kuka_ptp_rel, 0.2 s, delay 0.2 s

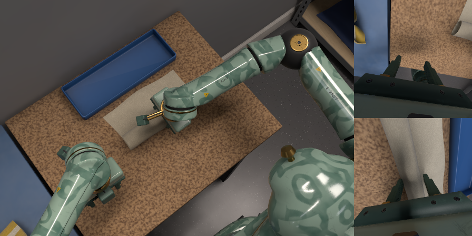R joints 111 10 -107 94 -126 86 -29, 548 3 32, 27 0 -96, 96 2 26, 52. L joints 111 60 -87 121 142 -121 105, 442 257 133, -8 0 -100, 2 -100 0, 61. Torso joints 193. Base. Camera 232 274 1138, 24 -25 -94, -59 -81 6

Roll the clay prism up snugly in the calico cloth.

R: PTP_REL {A1 0.12, A2 -0.03, A3 -0.21, A4 0.53, A5 -0.81, A6 0.07, A7 0.73}
R: GRIP(24.2)
